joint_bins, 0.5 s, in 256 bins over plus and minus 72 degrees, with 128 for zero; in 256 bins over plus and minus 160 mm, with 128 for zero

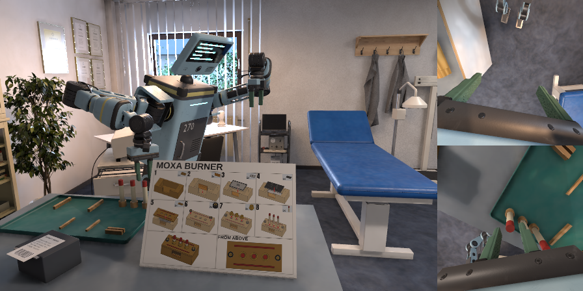R joints 76 123 -75 134 -86 71 40, 194 -511 134, -1 0 -100, -45 -89 1, 35. L joints 121 18 -69 91 105 -115 80, 428 61 374, 0 0 -100, 0 100 0, 110. Torso joints 476. Base. Camera 1009 -1420 512, -46 86 -21, 88 47 -1

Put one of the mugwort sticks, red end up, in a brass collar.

126 125 119 128 119 120 131 82 128 128 128 128 128 128 128 255 128 128 128 128
